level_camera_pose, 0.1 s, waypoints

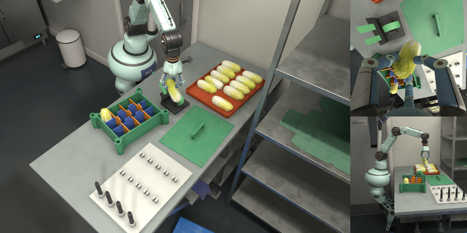R -4 887 1016, 2 100 3, -5 3 -100, 42, tips 0 -32 147, 17 10 143, -30 19 147. Base. Camera 1152, 0 74 67, 100 -1 0
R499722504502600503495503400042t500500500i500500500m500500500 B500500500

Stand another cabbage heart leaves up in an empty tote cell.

R487720499493600506499506400028t500509497m511486496
